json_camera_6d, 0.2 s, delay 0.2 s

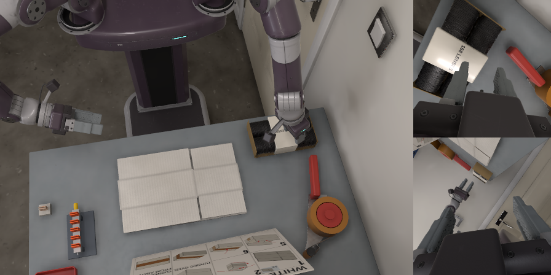R -306 -39 1151, 93 17 34, -27 -32 91, 94. L 258 -13 1211, 24 38 89, 53 72 -45, 42. Base. Camera 1205, 1 -42 -91
{"right": {"position": [-0.306, -0.039, 1.151], "rotation": [-0.262, 0.932, 0.250, -0.270, -0.319, 0.908], "gripper": 0.094}, "left": {"position": [0.258, -0.013, 1.211], "rotation": [0.812, -0.584, 0.025, 0.531, 0.720, -0.447], "gripper": 0.042}, "base": [0.000, 0.000, 0.000]}

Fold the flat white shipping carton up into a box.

{"right": {"position": [-0.303, -0.018, 1.148], "rotation": [-0.036, 0.971, -0.237, -0.470, 0.193, 0.862], "gripper": 0.094}, "left": {"position": [0.251, -0.002, 1.209], "rotation": [0.945, -0.160, -0.284, 0.005, 0.877, -0.480], "gripper": 0.034}, "base": [0.000, 0.000, 0.000]}
